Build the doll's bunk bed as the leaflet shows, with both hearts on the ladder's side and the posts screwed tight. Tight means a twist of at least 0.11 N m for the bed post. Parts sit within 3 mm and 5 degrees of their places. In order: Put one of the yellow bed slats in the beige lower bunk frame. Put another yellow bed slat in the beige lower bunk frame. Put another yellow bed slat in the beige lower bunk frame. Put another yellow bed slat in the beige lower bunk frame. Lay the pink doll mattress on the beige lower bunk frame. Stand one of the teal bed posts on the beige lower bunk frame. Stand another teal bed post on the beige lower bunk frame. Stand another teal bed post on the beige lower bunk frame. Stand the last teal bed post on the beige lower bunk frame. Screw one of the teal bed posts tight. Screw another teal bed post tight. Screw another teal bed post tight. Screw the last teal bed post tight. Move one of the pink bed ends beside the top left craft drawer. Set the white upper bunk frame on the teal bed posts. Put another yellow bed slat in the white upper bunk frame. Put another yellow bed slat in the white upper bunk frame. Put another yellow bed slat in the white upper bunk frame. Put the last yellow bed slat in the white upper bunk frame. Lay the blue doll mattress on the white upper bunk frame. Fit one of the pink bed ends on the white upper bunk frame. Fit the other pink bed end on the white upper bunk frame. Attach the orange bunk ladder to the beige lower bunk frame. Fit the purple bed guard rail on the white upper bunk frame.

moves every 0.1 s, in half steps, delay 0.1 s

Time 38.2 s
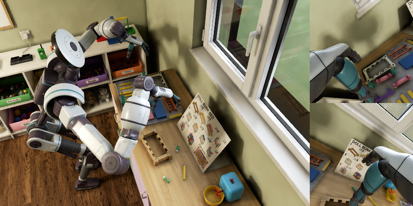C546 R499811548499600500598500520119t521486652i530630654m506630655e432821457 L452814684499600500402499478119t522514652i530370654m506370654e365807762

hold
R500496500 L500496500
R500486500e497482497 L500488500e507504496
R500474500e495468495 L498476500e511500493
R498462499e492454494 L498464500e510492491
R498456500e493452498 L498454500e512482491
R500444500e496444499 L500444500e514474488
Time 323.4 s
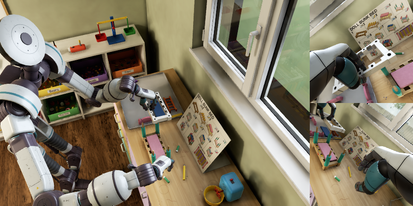C546 R493825442508599512563486577039t522528653i533588654m509588654e368800393 L473835567499600501405499469011t522460652i534428655m509428655e378852613

L496502382e534488438
L495500378498498500500e525494418
L494502380e520494415
L494502390e516492422
L494504407e509494436
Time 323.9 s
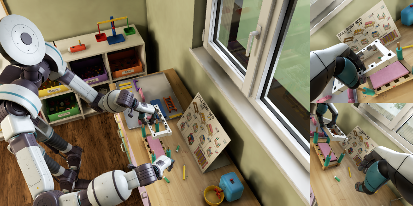C546 R493825442508599512563486577039t522528653i533588654m509588654e368800393 L472836537498600501405499468011t522460652i533428655m511428654e387849596

L497504435
L499506461
L498506484
hold
hold
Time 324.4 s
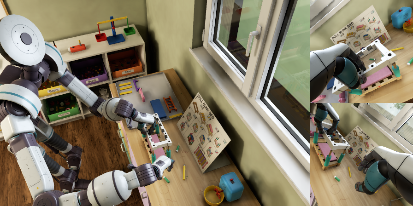C546 R493825442508599512563486577039t522528653i533588654m509588654e368800393 L471838522498600501405499468011t522460652i533428655m511428654e388848585

hold
L498504499502504491500
L498510499505506486500
L496516499505506486500
L498514499502504491500
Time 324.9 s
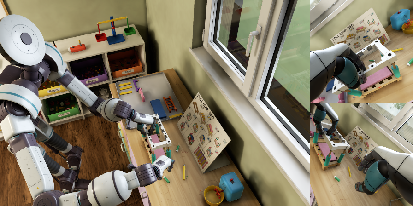C546 R493825442508599512563486577039t522528653i533588654m509588654e368800393 L471839521503600503405503470011t522460652i533428655m511428654e387849588

L498514499
L500514498500502498500
L500514500
L500516500
L500520500
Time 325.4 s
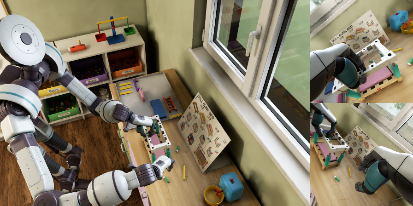C546 R493825442508599512563486577039t522528653i533588654m509588654e368800393 L471842521507600504404507472011t522460652i533428655m511428654e384850590

L500526500
L500530500
L500530500m497518491e491506513
L500528500
L500524502
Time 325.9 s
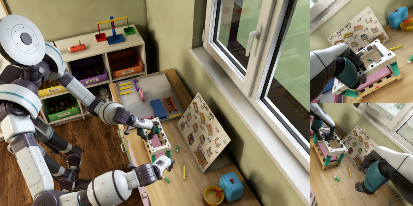C546 R493825442508599512563486577039t522528653i533588654m509588654e368800393 L471849521507600504404507472011t522460652i533428655m511428654e381852592

L498518500
L500510500
L500504500
hold
hold
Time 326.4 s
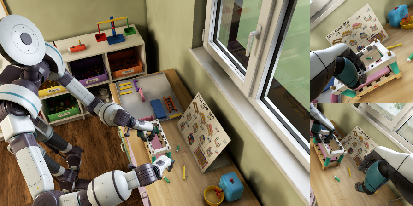C546 R493825442508599512563486577039t522528653i533588654m509588654e368800393 L471853521507600503404507472011t522460652i533428655m510429654e380853593

Lt501484496i499509497m498509496
Lt499500500i500501500m500501500
Lt500501500i500499500m500499500
hold
Lt500500499i500499499m500499499
hold
Lt500504500i499495500m500495500
Lt500509501i500488500m500488500
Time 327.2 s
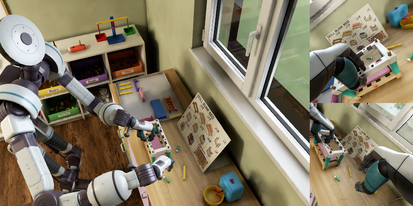C546 R493825442508599512563486577039t522528653i533588654m509588654e368800393 L471853521507600504404507472016t522463652i533426655m510426654e379853593

Lt500510501m499488500
Lt499505501i501493500m499493500
Lt499500500
Lt500497500
L500490500t500498500
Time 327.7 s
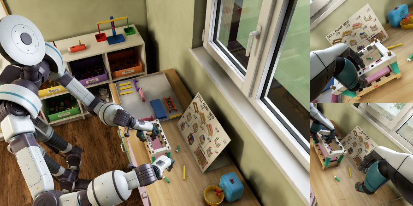C546 R493825442508599512563486577039t522528653i533588654m509588654e368800393 L471853521507600504404508472036t521471653i534414655m509414654e379853593

L500470500i500501500
L500456500
L500458498
L500472500
hold
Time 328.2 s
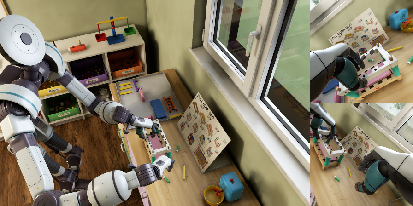C546 R493825442508599512563486577039t522528653i533588654m509588654e368800393 L471845521507600503404508472034t522470653i534415655m509415654e382852591

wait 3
Li500499500
Lt499504501i499493502m499505497
Lt499518502i496479503m498520484
Lt500533501i496466501m498527464
Lt501538498i493468498m500524451
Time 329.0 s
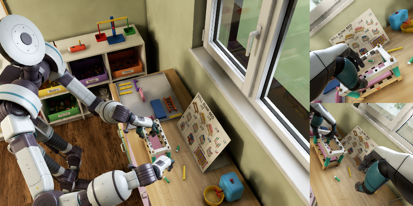C546 R493825442508599512563486577039t522528653i533588654m509588654e368800393 L471845521507600504404508472040t521475654i532407657m508422649e383851591

Lt501528496i493476495m501511458
Li492488496m501503475
hold
Li498499499
L501498504t500494502i500502501m500500499
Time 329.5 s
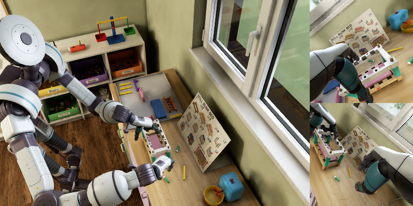C546 R493825442508599512563486577039t522528653i533588654m509588654e368800393 L471845521507600504404508472085t522513652i522370653m508445594e383851591

L509494527500500502500t500490502i500505502
L516488556499500504500t500487501i500507502e509494539
L525482585498502507500t500488500i500510501
L528480600498502507500t500491499i500509500
L530482606498502509500t500491500i500508499e514484575
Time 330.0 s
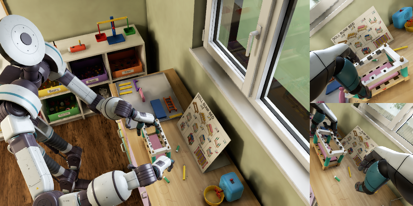C546 R493825441508599512563485577039t522528653i533588654m509588654e368800393 L473842531504600503404505473067t522500654i522380656m508445593e384850597

L530486606498502509500i500508499e515480581
L530496606498502509500t500493500i500509500e508482584
L527516603498502509500i500505500e496484585
L526532601498502509500i500506499e485490582
L526540601498502507500t500498500i500504500m500500499e476494572
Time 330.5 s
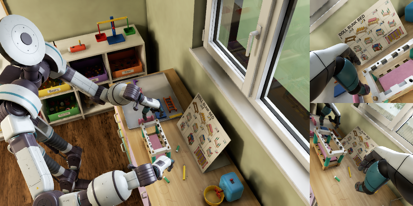C546 R493825442508599512563486577039t522528653i533588654m509588654e368801393 L480841557497600501403498474050t522489653i522393655m508445593e386846617

L526548599498502507500t500488500i501514500m500500497e470500563
L526550597498502507500t500499499i500501499m500501500e471496558
L526550597498502507500t498501499m500500501
L526552599498502507500t499505499
L526550599498502507500
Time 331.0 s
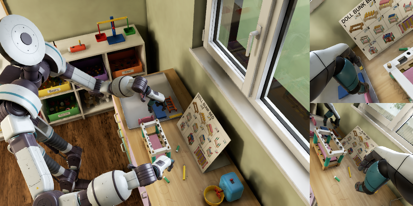C546 R493825442508599512563485577039t522528653i533588654m509588654e368800393 L486852581490600499403490477041t521485653i522400653m508446593e380845632

L524552597498502507500t501501500
L526550597498502507500
L524550599498502507500t500501500
L526550599499502506500
L526552597499502506500
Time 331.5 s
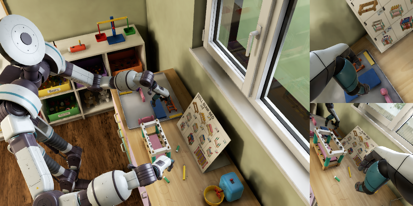C546 R493825442508599512563486577039t522528653i533588654m509588654e368800393 L492864606483599497404483479046t521487652i522397653m508445593e375842643

L526548588499502506500
L521540579499500504500
L516528558499500502500
L509520537
L505508519
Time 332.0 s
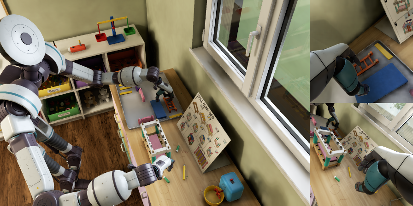C546 R493825442508599512563486577039t522528653i533588654m509588654e368800393 L497875627478597496405477480046t521488652i522397653m508445593e375839650

hold
L500500500500500500500
hold
hold
L500514500502500500500
L499530502
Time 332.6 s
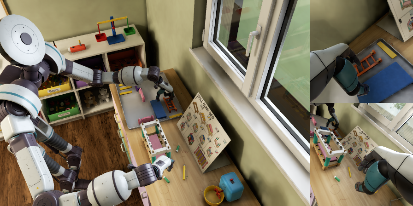C546 R493825442508599512563486577039t522528653i533588654m509588654e368800393 L498876629478597496405477480046t521488652i522397653m508445593e375838650

L497538503502498500500
L499532502502498500500
L498522500
L500512502
L498508509
